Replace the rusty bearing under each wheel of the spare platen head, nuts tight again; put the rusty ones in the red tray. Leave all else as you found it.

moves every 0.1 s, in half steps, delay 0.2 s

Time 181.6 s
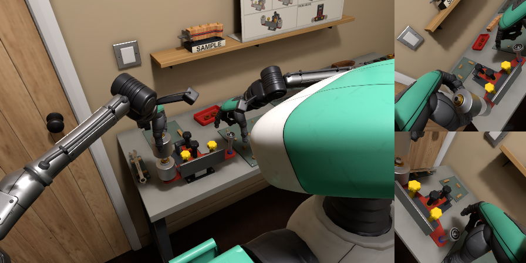C538 R519619400500600500428500569069t515490624i517605624m506543577r490540566l479539559e622572388 L468602373500600500509500400045t516485625i525425626m506425625r490457556l478458551e429567275

hold
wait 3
Rt500509502i500490502
Rt500515502i500485502
Rt500515499i500485497
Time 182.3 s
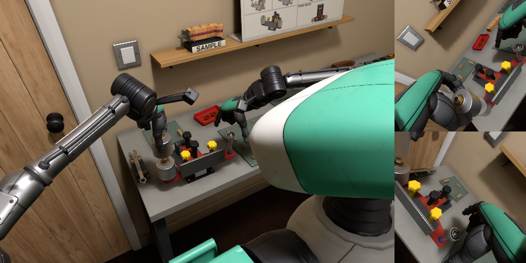C538 R519619400500600500428500569071t515489623i515605624m506543574r490540566l479539559e622572388 L468602373500600500509500400045t516485625i525425626m506425625r490457556l478458551e429567275

Rt500511495i500489492
Rt500509488i500489484
Rt501510484i501489486
Rt501509487i501490491
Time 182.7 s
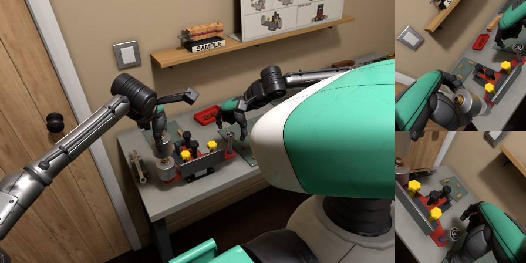C538 R519619400500600500428500569042t515507621i515585619m506543574r490540566l479539559e622572388 L468602373500600500509500400045t516485625i525425626m506425625r490457556l478458551e429567275

Rt501512493i501490497
Rt501510498i501489500
Rt501511499i500495500
Ri501495500
